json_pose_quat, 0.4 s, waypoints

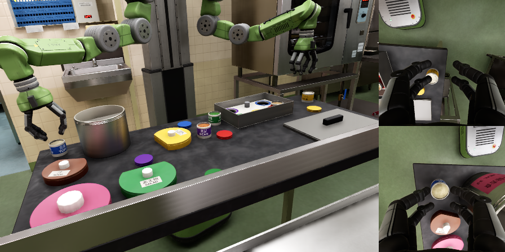R 287 -651 82, 2 16 -99, 13 98 16, 38, tips 18 -30 146, 18 25 146, -18 25 146, -18 -25 146. L 449 408 125, 0 0 -100, 14 99 0, 41, tips 19 29 146, 18 -28 146, -18 -29 146, -18 29 146. Base. Camera 1144 -657 376, -79 48 -39, 54 84 -7
{"right": {"position": [0.287, -0.651, 0.082], "rotation": [0.003, 0.064, 0.995, 0.079], "gripper": 0.038, "thumb": [0.018, -0.030, 0.146], "index": [0.018, 0.025, 0.146], "middle": [-0.018, 0.025, 0.146], "ring": [-0.018, -0.025, 0.146]}, "left": {"position": [0.449, 0.408, 0.125], "rotation": [0.001, 0.069, 0.998, 0.001], "gripper": 0.041, "thumb": [0.019, 0.029, 0.146], "index": [0.018, -0.028, 0.146], "middle": [-0.018, -0.029, 0.146], "ring": [-0.018, 0.029, 0.146]}, "base": [0.000, 0.000, 0.000]}

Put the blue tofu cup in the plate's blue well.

{"right": {"position": [0.287, -0.650, 0.062], "rotation": [0.007, 0.068, 0.995, 0.078], "gripper": 0.046, "thumb": [0.018, -0.031, 0.147], "index": [0.018, 0.031, 0.147], "middle": [-0.018, 0.031, 0.147], "ring": [-0.018, -0.031, 0.147]}, "left": {"position": [0.449, 0.407, 0.125], "rotation": [0.001, 0.069, 0.998, 0.002], "thumb": [0.019, 0.028, 0.146], "index": [0.018, -0.029, 0.146]}}
